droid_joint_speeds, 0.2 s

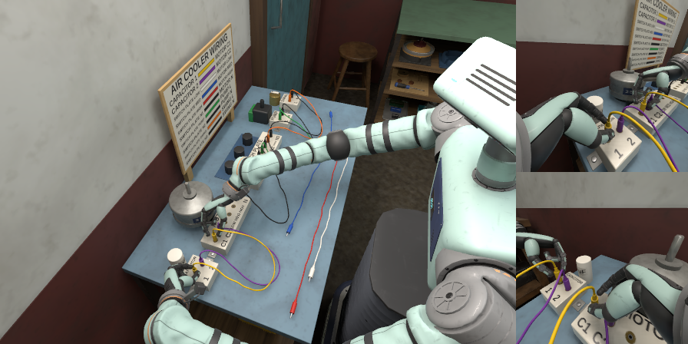R joints 69 16 -44 62 78 -52 56, 624 106 827, -23 65 -72, 96 27 -6, 9, tips 13 24 104, 13 55 105, 6 37 61. L joints 46 32 4 69 103 -90 25, 621 227 831, -20 -70 -68, -96 28 -1, 4, tips 13 -29 104, 13 -54 106, 6 -38 53. Torso joints 180. Base. Camera 329 489 1581, 25 -63 -74, -93 -35 -2

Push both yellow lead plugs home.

[-0.13, 0.06, 0.07, 0.22, -0.07, 0.22, -0.14, 0.88, 0.000, 0.000, 0.000, -0.001, -0.006, 0.001, 0.000, 0.000, 0.000, 0.04, 0.04, -0.06, 0.08, -0.03, -0.03, 0.14, 0.93, -0.001, 0.007, 0.001, 0.000, 0.000, 0.000, 0.000, 0.000, 0.011, 0.000, 0.000, 0.000, 0.00]
